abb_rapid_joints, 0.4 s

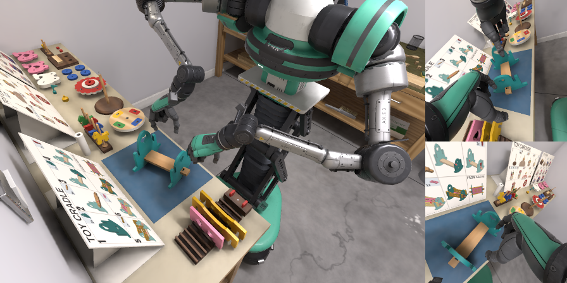R joints 94 46 -117 125 55 -89 147, 386 -171 182, 3 17 -99, 50 -86 -13, 39, tips 15 11 125, 15 86 126, 6 43 74, -10 41 66, -21 39 60. L joints 34 40 -61 117 47 -56 11, 364 -12 153, -6 -11 -99, -58 81 -6, 44, tips 15 -4 125, 15 -82 126, 6 -44 75, -10 -41 66, -21 -39 60. Torso joints 389. Base. Camera 721 341 747, -52 -46 -72, -71 71 6
T_ROB_R: MoveAbsJ [94.0,46.5,-117.0,124.8,54.5,-89.2,147.0], vmax, fine, tool0;
T_ROB_R: g_MoveTo 38.7;
T_ROB_R: Set_thumb [14.9,11.0,124.6];
T_ROB_R: Set_index [15.0,86.0,125.6];
T_ROB_R: Set_middle [6.2,43.4,74.3];
T_ROB_R: Set_ring [-9.9,40.5,66.0];
T_ROB_R: Set_little [-21.1,38.8,59.7];
T_ROB_L: MoveAbsJ [34.3,39.5,-60.8,116.8,47.4,-55.7,10.9], vmax, fine, tool0;
T_ROB_L: g_MoveTo 43.8;
T_ROB_L: Set_thumb [15.3,-3.9,125.2];
T_ROB_L: Set_index [15.0,-81.5,125.7];
T_ROB_L: Set_middle [5.9,-43.8,74.9];
T_ROB_L: Set_ring [-9.8,-40.5,65.9];
T_ROB_L: Set_little [-21.1,-38.9,59.7];
Set_torso [389.2];
Set_base [0.0,0.0,0.0];

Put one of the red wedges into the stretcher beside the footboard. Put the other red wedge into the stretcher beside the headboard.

T_ROB_R: MoveAbsJ [90.7,37.9,-118.6,130.9,42.6,-85.9,151.3], vmax, fine, tool0;
T_ROB_R: g_MoveTo 25.5;
T_ROB_R: Set_thumb [14.7,18.3,124.7];
T_ROB_R: Set_index [15.0,75.0,125.6];
T_ROB_R: Set_middle [6.4,43.3,74.8];
T_ROB_R: Set_ring [-9.9,40.6,66.1];
T_ROB_R: Set_little [-20.9,39.3,59.0];
T_ROB_L: MoveAbsJ [21.2,55.8,-52.6,125.2,45.5,-45.1,25.0], vmax, fine, tool0;
T_ROB_L: g_MoveTo 27.8;
T_ROB_L: Set_thumb [15.3,-16.0,124.7];
T_ROB_L: Set_index [15.1,-72.5,125.7];
T_ROB_L: Set_middle [5.6,-44.6,75.4];
T_ROB_L: Set_ring [-9.8,-40.6,65.9];
T_ROB_L: Set_little [-20.9,-38.8,59.7];
Set_base [0.1,-0.2,0.0];
